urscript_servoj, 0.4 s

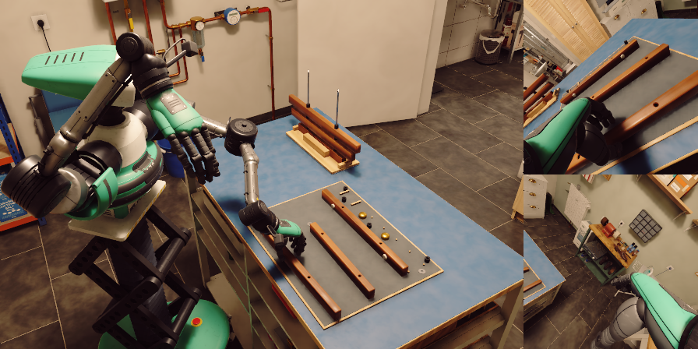R joints 151 50 -96 80 -92 113 -130, 431 -322 594, 0 0 -100, 88 -48 0, 96, tips 15 -12 123, 21 106 124, 4 106 125, -13 107 122, -28 104 102. L joints 76 9 -90 79 40 -100 115, 528 6 52, 0 -1 -100, -69 -72 0, 36, tips 15 -21 124, 21 -72 125, 4 -73 125, -13 -73 122, -28 -75 109. Torso joints 308. Base. Camera 797 -997 1096, -26 77 -58, 95 29 -5
servoj([2.6345, 0.8640, -1.6697, 1.3934, -1.6089, 1.9749, -2.2705]) # right
rq_move(0) # right
set_thumb([0.015, -0.012, 0.123]) # right
set_index([0.021, 0.106, 0.124]) # right
set_middle([0.004, 0.106, 0.125]) # right
set_ring([-0.013, 0.107, 0.122]) # right
set_little([-0.028, 0.104, 0.102]) # right
servoj([1.3287, 0.1654, -1.5723, 1.3776, 0.7043, -1.7458, 2.0135]) # left
rq_move(159) # left
set_thumb([0.015, -0.021, 0.124]) # left
set_index([0.021, -0.072, 0.125]) # left
set_middle([0.004, -0.073, 0.125]) # left
set_ring([-0.013, -0.073, 0.122]) # left
set_little([-0.028, -0.075, 0.109]) # left
set_torso([0.308])
set_base([0.000, 0.000, 0.0000])

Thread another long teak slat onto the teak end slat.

servoj([1.3076, 0.1568, -1.5824, 1.3553, 0.6860, -1.7232, 2.0211]) # left
rq_move(158) # left
set_index([0.022, -0.072, 0.125]) # left
set_middle([0.004, -0.072, 0.125]) # left
set_little([-0.027, -0.075, 0.109]) # left
